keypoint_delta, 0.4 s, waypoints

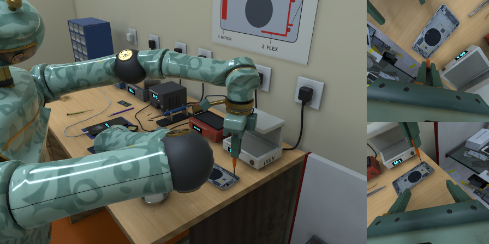R -2 479 626, 80 58 17, 21 0 -98, 90. L 130 436 668, 0 100 1, 38 -1 93, 10. Base. Camera 529, -1 46 89, 100 2 0

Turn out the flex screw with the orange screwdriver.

R501501501 L500500501509500476491500520 B500500501
